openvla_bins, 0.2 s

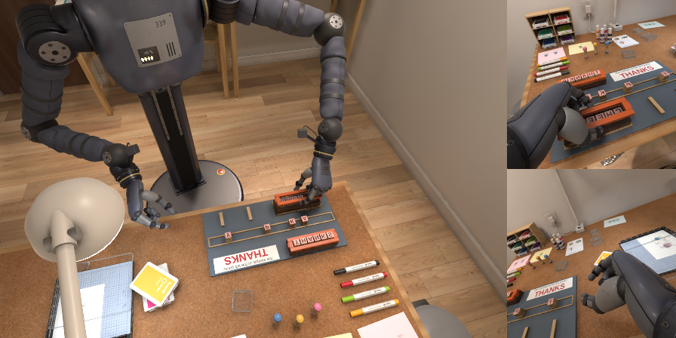R -234 135 761, 80 49 35, -21 77 -60, 15, tips 15 26 124, 15 67 125, 6 43 74, -10 40 66, -21 39 60. L 147 82 878, -49 63 61, -24 -77 60, 21, tips 16 -22 124, 16 -72 125, 7 -45 62, -10 -43 56, -22 -42 51. Base. Camera 811, 0 -61 -79

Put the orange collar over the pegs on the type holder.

128 128 128 128 128 128 38 128 128 128 128 128 128 128 128 128 128 128 128 128 128 128 128 130 130 128 128 128 16 128 128 128 128 128 128 128 128 128 128 128 128 128 128 128 128 128 128
